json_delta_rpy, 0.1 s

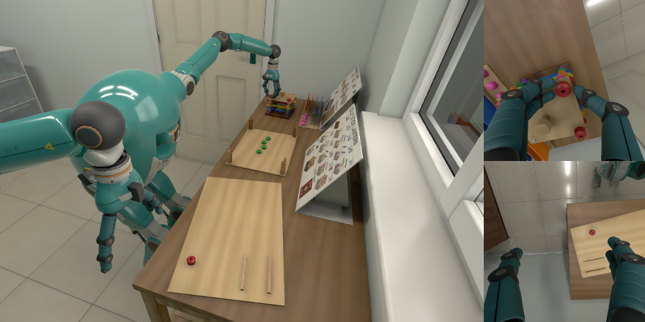R 365 -471 251, 0 0 -100, 0 100 0, 126, tips 0 -75 146, 12 74 147, -12 74 147. L 381 711 124, 1 0 -100, -89 45 -1, 28, tips 0 23 145, 12 -22 147, -12 -22 147. Base. Camera 667 -733 666, -24 78 -57, 95 31 3

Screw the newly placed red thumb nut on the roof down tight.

{"left": {"position": {"x": 0.2, "y": -0.4, "z": 0.0}, "rotation": {"roll": 0.0, "pitch": 0.2, "yaw": 12.0}, "grip": 0.16, "thumb": {"thumb_x": 0.0, "thumb_y": -2.6, "thumb_z": 0.0}, "index": {"index_x": 0.0, "index_y": 2.6, "index_z": 0.0}, "middle": {"middle_x": 0.0, "middle_y": 2.5, "middle_z": 0.0}}}
